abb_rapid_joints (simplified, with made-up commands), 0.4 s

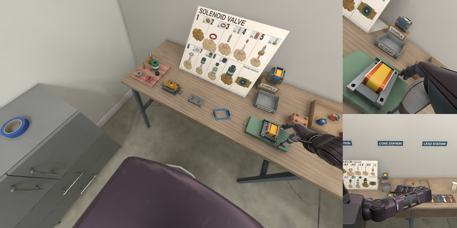R joints 84 67 -111 110 42 -39 72, 499 -253 731, 2 14 -99, 100 -1 2, 81, tips 12 -10 103, 20 89 104, 5 89 105, -8 34 55, -17 33 50. Torso joints 531. Base. Camera 107 32 1235, 42 26 -87, 53 -85 0
MoveAbsJ [83.6,67.1,-110.6,109.6,42.0,-38.8,71.9], v10, fine, tool0;
g_MoveTo 80.6;
Set_thumb [12.4,-10.1,103.3];
Set_index [19.9,88.8,104.4];
Set_middle [4.9,88.7,105.3];
Set_ring [-8.3,33.8,55.1];
Set_little [-17.4,32.9,50.1];
Set_torso [531.3];
Set_base [0.0,0.0,0.0];

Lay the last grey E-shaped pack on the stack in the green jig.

MoveAbsJ [87.5,67.1,-110.5,112.1,47.4,-40.6,66.1], v80, fine, tool0;
Set_thumb [12.4,-8.0,104.3];
Set_index [19.9,86.8,105.4];
Set_middle [4.9,87.3,105.3];
Set_ring [-8.4,33.7,55.2];
Set_little [-17.1,33.0,50.3];
Set_torso [533.1];
Set_base [0.1,0.0,0.0];
